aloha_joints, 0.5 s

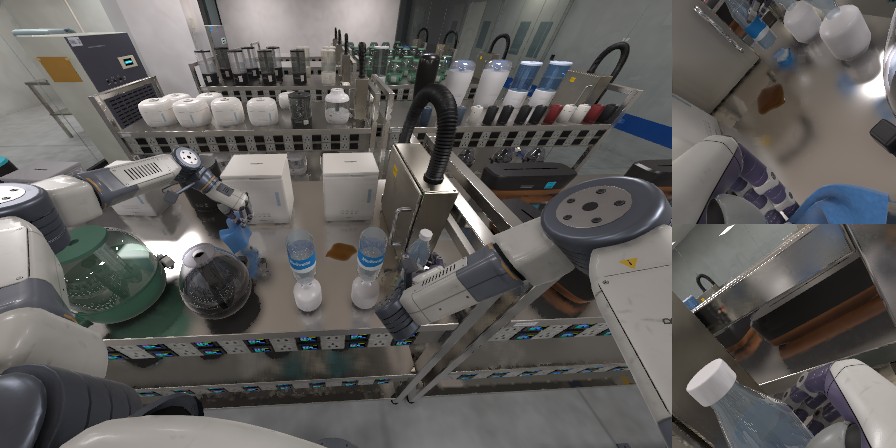R joints 98 2 -141 109 -150 102 49, 576 -76 105, 91 28 -31, 29 -96 0, 49, tips 15 14 125, 21 78 125, 4 78 126, -13 75 121, -27 74 109. L joints 94 68 -109 66 136 -72 -95, 543 466 110, 7 1 -100, -18 98 -1, 0, tips 13 -38 124, 20 -53 126, 2 -53 126, -13 -48 122, -28 -49 109. Torso joints 928. Head 17 42. Camera 128 25 586, 71 22 -67, 30 -96 0
[1.644, 1.187, -1.897, 1.150, 2.380, -1.262, -1.652, 0.00, 0.013, -0.038, 0.124, 0.020, -0.053, 0.126, 0.002, -0.053, 0.126, -0.013, -0.048, 0.122, -0.028, -0.049, 0.109, 1.713, 0.041, -2.469, 1.910, -2.626, 1.772, 0.854, 0.51, 0.015, 0.014, 0.125, 0.021, 0.078, 0.125, 0.004, 0.078, 0.126, -0.013, 0.075, 0.121, -0.027, 0.074, 0.109, 0.928, 0.301, 0.740]

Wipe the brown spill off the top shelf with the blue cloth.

[1.657, 1.058, -1.885, 1.351, 2.336, -1.078, -1.541, 0.00, 0.020, -0.073, 0.107, 0.019, -0.033, 0.117, 0.004, -0.042, 0.120, -0.012, -0.048, 0.122, -0.028, -0.049, 0.109, 1.714, 0.042, -2.469, 1.910, -2.626, 1.772, 0.856, 0.35, 0.016, 0.031, 0.123, 0.021, 0.070, 0.125, 0.004, 0.072, 0.124, -0.013, 0.073, 0.121, -0.027, 0.073, 0.109, 0.928, 0.300, 0.740]
